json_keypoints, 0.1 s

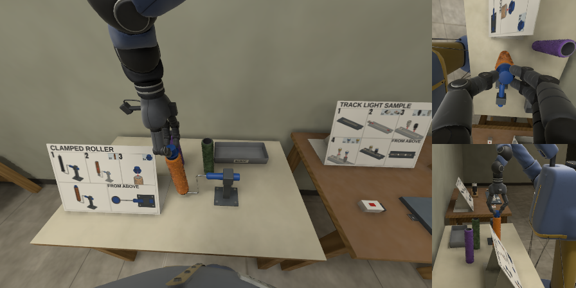R 432 210 1062, 0 0 -100, 99 14 0, 19, tips 0 -21 176, 15 20 177, -15 23 178. Camera 136 12 1387, 71 11 -69, 16 -99 0
{"arm": {"points": [432.6, 210.1, 1181.6, 412.7, 207.3, 1061.7, 451.7, 212.8, 1061.5], "thumb": [0.0, -20.7, 175.7], "index": [15.2, 19.8, 177.2], "middle": [-15.2, 22.6, 177.8]}}

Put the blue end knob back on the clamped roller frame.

{"arm": {"points": [432.4, 210.8, 1174.9, 419.9, 209.1, 1054.9, 444.0, 212.5, 1054.8], "thumb": [0.0, -4.0, 169.3], "index": [15.2, 8.9, 174.0], "middle": [-15.2, 5.7, 171.8]}}
